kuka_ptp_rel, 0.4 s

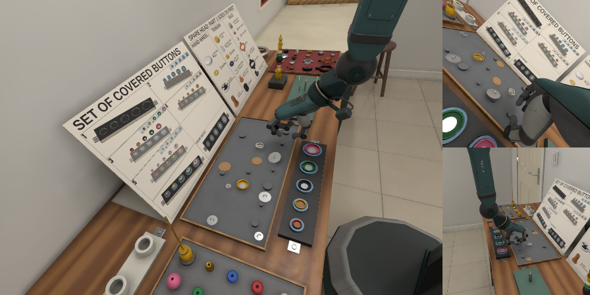R joints -23 46 129 -34 0, 475 197 44, 3 2 -100, 92 40 4, 14, tips 17 26 106, 17 67 108, 6 43 74. Torso joints 725. Camera 253 643 474, 55 -49 -68, -74 -67 -12

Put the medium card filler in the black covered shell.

PTP_REL {A1 7.46, A2 1.55, A3 -4.27, A4 2.85, A5 0.25}
GRIP(14.1)
